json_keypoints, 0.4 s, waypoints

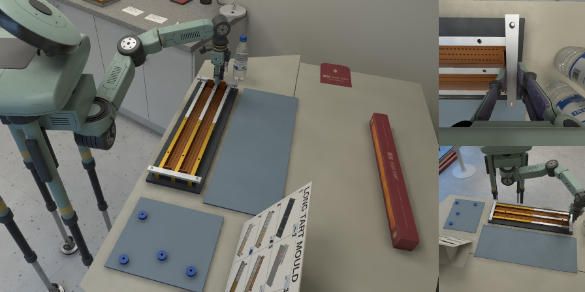R 654 416 65, 0 0 -100, 25 97 0, 20. Base. Camera 598 -910 933, 5 72 -69, 100 -1 5
{"arm": {"points": [654.2, 415.8, 185.4, 649.1, 397.1, 65.4, 659.1, 435.3, 65.5]}, "base": [0.0, 0.0, 0.000]}

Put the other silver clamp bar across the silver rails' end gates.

{"arm": {"points": [654.2, 415.9, 183.1, 651.5, 406.5, 63.1, 656.6, 425.9, 63.1]}}
